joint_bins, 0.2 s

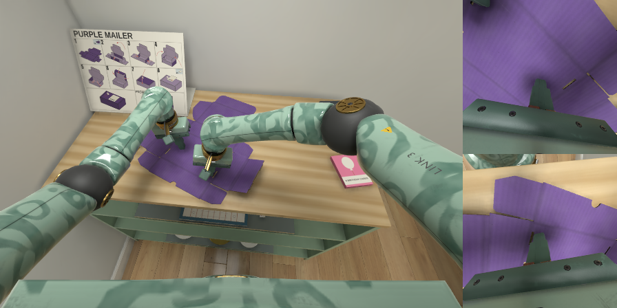R joints 79 -4 -114 64 104 -63 87, 458 73 816, 2 16 -99, -1 99 16, 0. L joints 50 10 -30 52 68 -106 50, 569 184 816, 0 -14 -99, 0 99 -14, 0. Torso joints 372. Base. Head 0 55. Camera 125 2 1398, 57 0 -82, 0 -100 0

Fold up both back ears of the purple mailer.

134 150 121 160 116 136 139 0 115 125 125 153 129 117 149 0 128 128 128 128 128 128
